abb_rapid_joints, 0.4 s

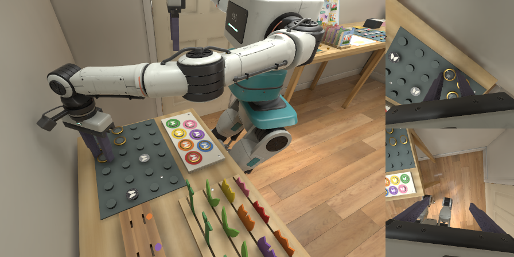R joints 116 40 -88 117 -64 97 -101, 348 -134 1030, 0 0 -100, 0 -100 0, 128. L joints 88 29 -98 51 -85 82 -96, 614 282 822, 0 0 -100, 88 -47 0, 40. Torso joints 309. Base. Camera 398 703 1285, -12 -74 -67, -99 14 2
T_ROB_R: MoveAbsJ [116.1,39.6,-88.3,117.1,-63.6,96.7,-100.6], vmax, fine, tool0;
T_ROB_R: g_MoveTo 128.0;
T_ROB_L: MoveAbsJ [88.2,28.9,-98.4,50.7,-85.1,81.9,-96.3], vmax, fine, tool0;
T_ROB_L: g_MoveTo 40.1;
Set_torso [308.7];
Set_base [0.0,0.0,0.0];

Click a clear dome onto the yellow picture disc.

T_ROB_R: MoveAbsJ [116.1,39.6,-88.3,117.1,-63.6,96.7,-100.5], vmax, fine, tool0;
T_ROB_L: MoveAbsJ [91.2,33.1,-98.0,59.6,-85.1,84.1,-91.5], vmax, fine, tool0;
T_ROB_L: g_MoveTo 29.1;
Set_base [-0.2,0.0,0.0];
